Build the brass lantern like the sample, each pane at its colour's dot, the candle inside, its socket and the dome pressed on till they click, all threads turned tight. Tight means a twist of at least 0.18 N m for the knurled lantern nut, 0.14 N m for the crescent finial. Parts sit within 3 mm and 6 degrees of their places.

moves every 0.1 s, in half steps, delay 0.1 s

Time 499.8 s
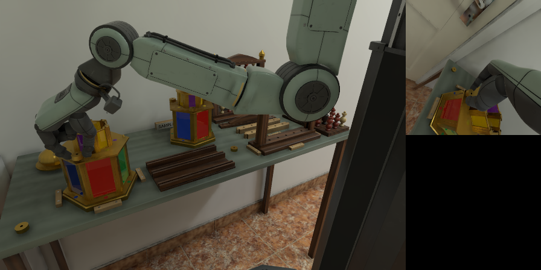C525 R431567367493595530403500477009t520536649i521574650m509553579r487550571e547531361

Rr500501498
hold
R500500500
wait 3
Rt500508498i501493498
Rt500503499i500497499
Rt500499500i500501500
hold
Rt500499500i500501500
Ri500501500
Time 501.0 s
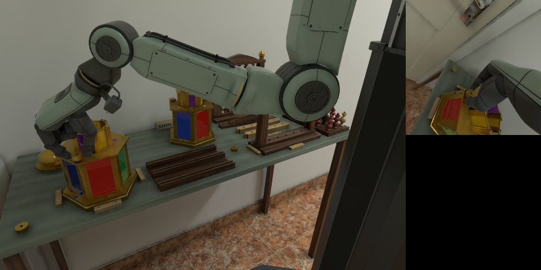C525 R431567367493595530403500477011t520535649i521576651m509553576r486552568e547531361

Rt500497500i499503500
Rt500494500i499507500m500500502r500499503
Ri499506499m500499506r500498507
Rt500497500m500499505r500497508
Rt500501500i500501500m499499508r500498507
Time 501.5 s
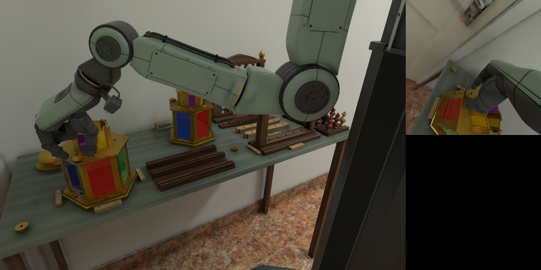C525 R431567367493595530403500477019t520529649i520582650m509553580r487550573e547531361

Rt500501500r500499505
Ri500499500m499500506
R498502501495500499500m500500503r500500502
R498502501489500497500m500501502
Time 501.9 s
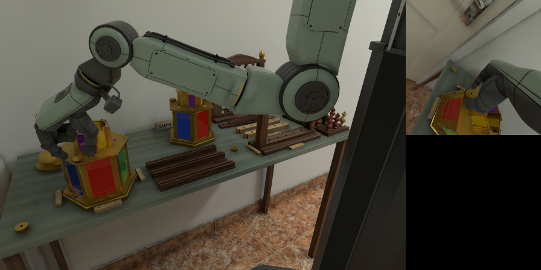C525 R431567367493595529403500477018t520530649i520583650m508552588r487548579e547531361

R499502503486500496500m500501502
R499500503489500497500
R499500503495500499500
R500500500497500499500
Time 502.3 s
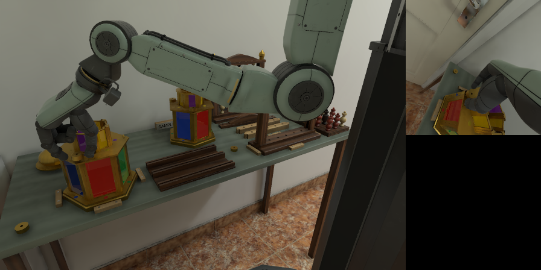C525 R430568367495598521403500477018t520530649i520583650m508552590r487548579e545531361

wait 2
Rt500501500i500498500
Rt500505500i501495500
hold
Rt500505500i501495500
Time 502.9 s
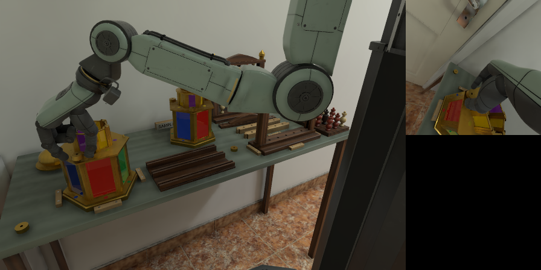C525 R431568367495598520403500477016t520531649i520581650m508552590r487548579e545531361

Rt500504500i500495500
Rt500499500i500495500
Ri500495500
Rt500504499i500498499
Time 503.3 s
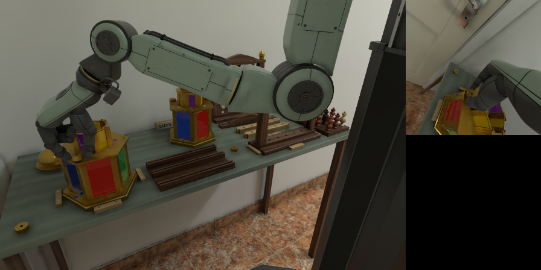C525 R431568367495598520403500477010t520534649i521575650m508553590r487548579e545531361

Rt500508498i501494498m500500498r500500498
Rt500511497i501492497m500499496r500500496
hold
Rt501509498m500500496r500500496
